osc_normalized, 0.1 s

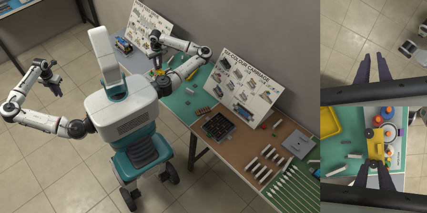R 354 -375 897, 0 0 -100, 8 100 0, 23. L 470 261 937, 0 0 -100, -69 -72 0, 19. Base. Camera -701 169 2150, 51 -26 -82, -52 -85 -6

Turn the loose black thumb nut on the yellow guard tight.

[-0.001, 0.002, 0.000, 0.003, 0.002, -0.328, 1.00, 0.000, 0.000, 0.000, 0.000, 0.000, 0.000, 0.71, 0.000, 0.000, 0.000]
